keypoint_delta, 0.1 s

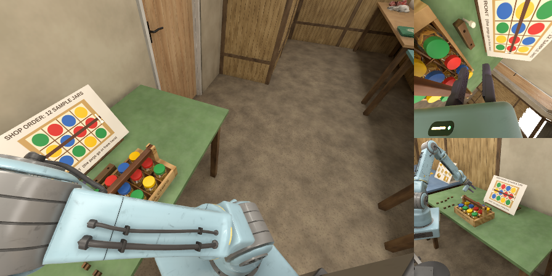R -444 547 311, -35 68 65, -69 -65 30, 27. Base. Camera 752, 0 74 67, 100 0 0

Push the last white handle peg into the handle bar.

R480506517518508493511517492 B500500500
